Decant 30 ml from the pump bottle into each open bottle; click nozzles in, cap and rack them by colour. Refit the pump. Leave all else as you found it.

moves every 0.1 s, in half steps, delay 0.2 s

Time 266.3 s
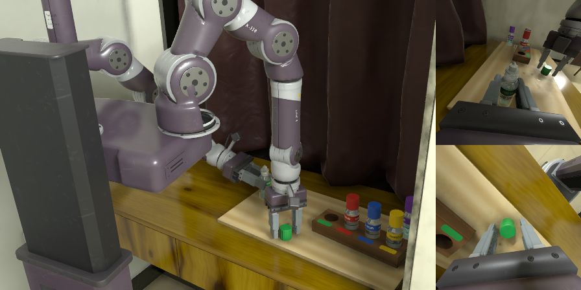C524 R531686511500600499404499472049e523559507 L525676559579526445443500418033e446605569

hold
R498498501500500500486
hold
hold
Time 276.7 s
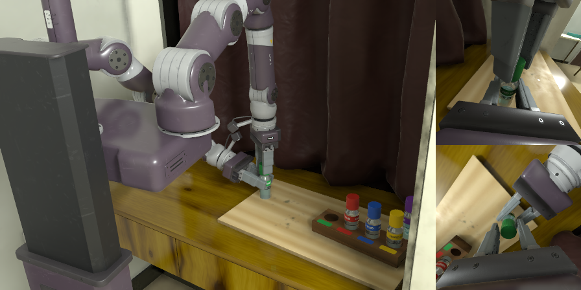C524 R522666563499600500462500592039e515540550 L525676559579526445443500418033e446605569

R497498499501392502500
R499498498501392502500
R499498498500392500500
R499496498500392500500
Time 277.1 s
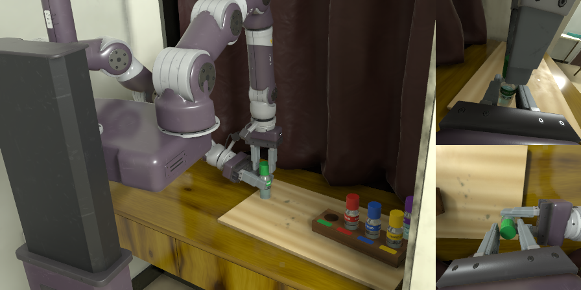C524 R522666563499600500407500538039e514540550 L525676559579526445443500418033e446605569

R497496499500394500500
R497498499500410500500
R497498499500430500500
R497498499500460500500
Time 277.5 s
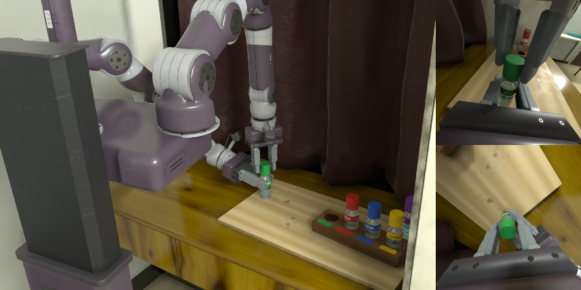C524 R522666563500600499407500463039e514540550 L525676559579526445443500418033e446605569

hold
hold
R499498498500500500485 L497498499500500500494
hold
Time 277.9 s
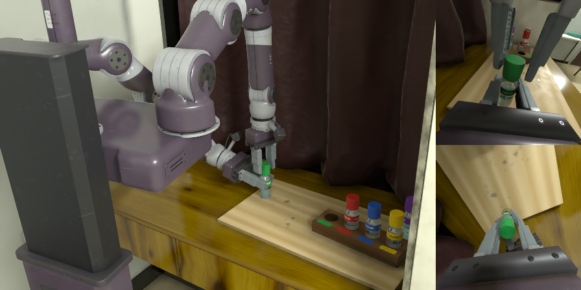C524 R522666563500600499419500441039e514540550 L525676559579526445443500418033e446605569

hold
hold
R498498497500506500494
R498498497500528500500
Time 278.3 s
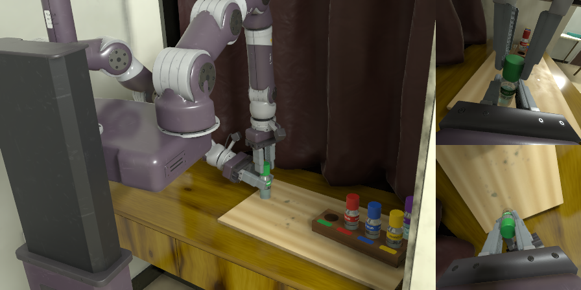C524 R522666563500600499419500441029e514540550 L525676559579526445443500418033e446605569

R499498498500554500500
R497498499500580500500
R496498498499600498500
R496498498499608498500
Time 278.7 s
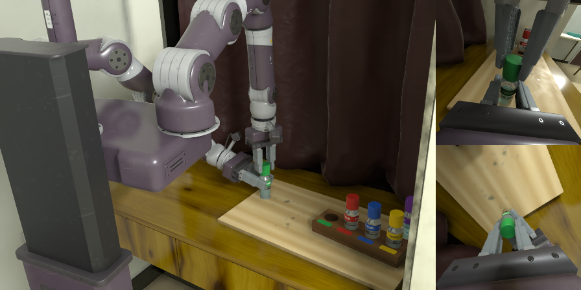C524 R522666563500600500407500464029e514540550 L525676559579526445443500418033e446604569

R498498497499608498500
R498500497500608500500
R498500497500608500500
R498500497497608499500
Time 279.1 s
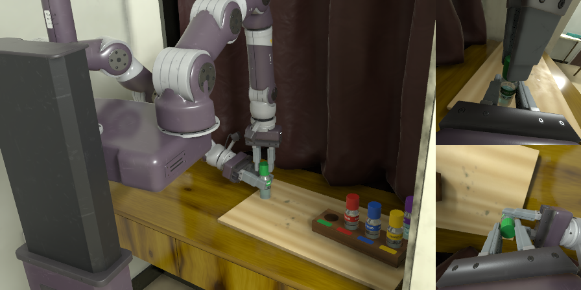C524 R522666563500600500412500548029e514540549 L525676559579525445443500418033e446605569

R496498498497608499500
R496500498497608499500
R498500497497608499500
R498500497497610499500
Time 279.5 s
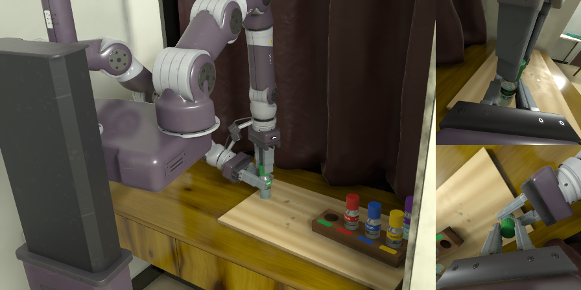C524 R522666563500600500463499593029e514540549 L525676559579525445443499418033e446605569

R498500497498610501500
R498500497498608501500
R496500498497608499500
R496500498497610499500
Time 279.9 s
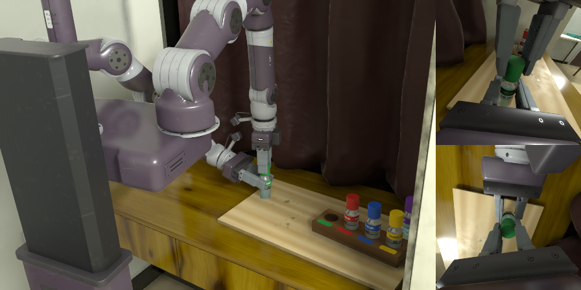C524 R522666563499600501540499592029e514541549 L525676559579526445443499418033e446605569

R496500498498608501500
R496500498498608501500
R496500498498606501500
R496500498498592501500
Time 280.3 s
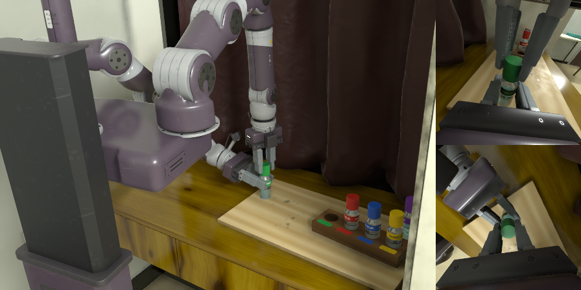C524 R522666563500600501593499536029e514541549 L525676559579526445443499418033e446605569

R496498498498574501500
R497498499500546500500
R500498500500522500500
hold
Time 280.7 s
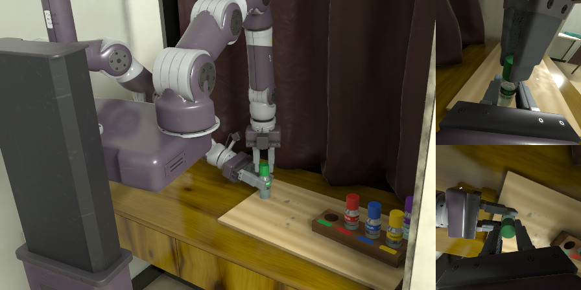C524 R522666563500600500598500480029e514541550 L525676559578526443441500419033e446605569

hold
hold
hold
hold
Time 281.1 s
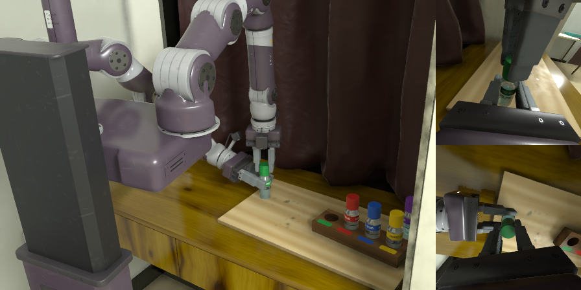C524 R522666563500600500597500477029e514541550 L525676559578526443441499419033e446605569

L501500502
hold
hold
L501498502500494500524
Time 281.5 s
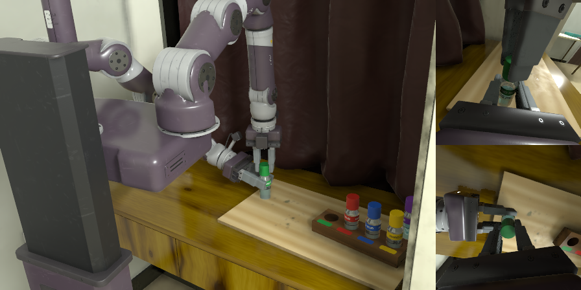C524 R522666563500600500597500477029e514541550 L525676559578526443441500419033e446605569

hold
hold
hold
R497496499 L496498500
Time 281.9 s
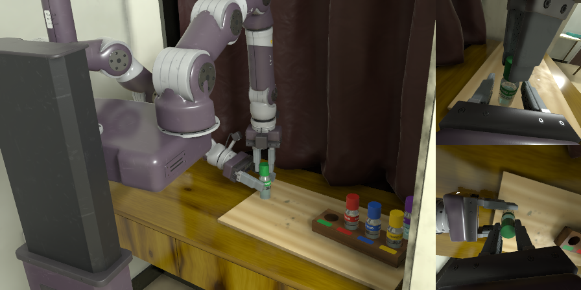C524 R522666563500600500597500474029e514541550 L525676560579526445443500418057e446605569

R499482498 L484494508
R501464495500498500500 L469486519
R516452476500490500500 L454474528
R537450457500482500500 L448458534
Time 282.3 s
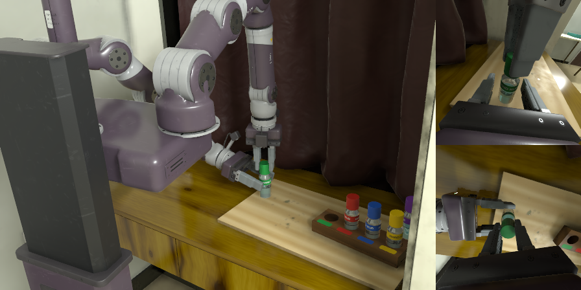C524 R522663563500600500597500475029e514537548 L522675562580526445443500418057e445603570

R559464432500474500500 L452426533500498500500
R577482414500468500500 L462398530500496500503
R584490407500464500500 L467380527500496500500
R586492406500462500500 L471374525500496500500
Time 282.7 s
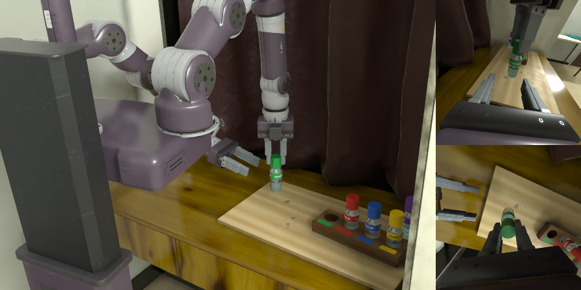C524 R532656553500600501599500489029e520531541 L514664568581526447445500416057e442592576

R585490404500462500500 L471370525499496498500
R581492406499464498500 L469372526499496498504
R573492416499468498500 L461378535499494498500
R563496429499472498500 L448388545499490498504
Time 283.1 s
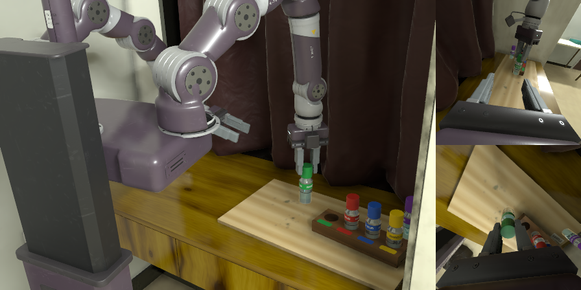C524 R552654531499600501598501519029e536529520 L507635575584526452450500413064e436559579

R541506452499480498500 L431416563499486498500
R521516473499488498500 L415444580499482498505
R508514490 L405472590499480498500
L403490594499480498504
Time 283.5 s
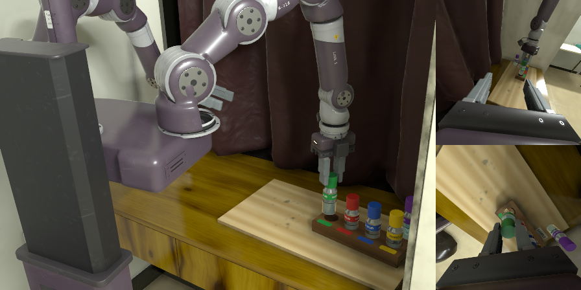C524 R562655520499600501594501533029e542532511 L493617588588525461459500409073e423544581

L402498592500478500500
L400498591500478500505
L400498591500478500500
L400500593499478498505
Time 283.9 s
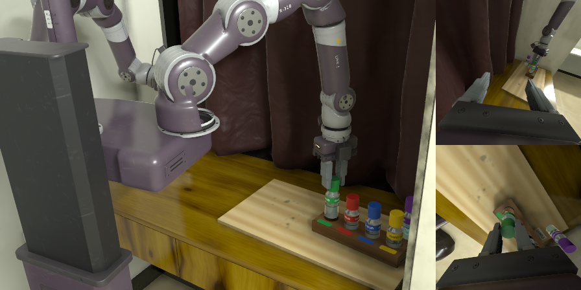C524 R563656520500600500594500534029e542533511 L476616605593525473473500404082e412543586

L401500595500476500500
L400506593500476500504
L406528587500478500500
L413554581500480500500
